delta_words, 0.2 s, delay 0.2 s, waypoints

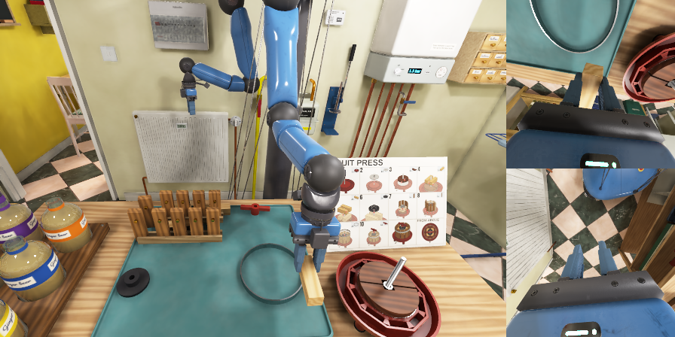R -305 417 1217, 0 100 0, 41 0 -91, 30. L 144 463 341, -3 98 -21, 100 4 5, 32. Base. Camera 617, 2 53 85, 100 -5 0

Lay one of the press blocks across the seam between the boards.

R right 0 L right 108 down 15 away 16 cw 5 tipright 2 close 10 B500500500
